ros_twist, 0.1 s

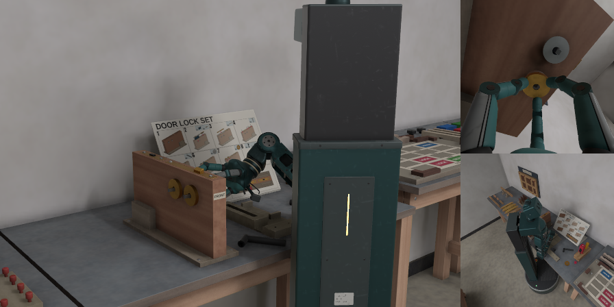R 56 338 156, -60 80 1, 1 -1 100, 37, tips 0 -26 151, 23 13 152, -24 14 152. Base. Camera -1441 306 592, 97 -3 -23, -3 -100 0

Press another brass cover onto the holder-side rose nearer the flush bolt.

twist: {linear: {x: -0.020, y: 0.035, z: 0.001}, angular: {x: 0.00, y: 0.00, z: 0.00}}
gripper: {position: 0.022}
thumb: {thumb_x: 0.000, thumb_y: 0.000, thumb_z: 0.000}
index: {index_x: 0.000, index_y: 0.000, index_z: 0.000}
middle: {middle_x: 0.000, middle_y: 0.000, middle_z: 0.000}
cmd_vel: {linear: {x: 0.000, y: 0.000}, angular: {z: 0.00}}
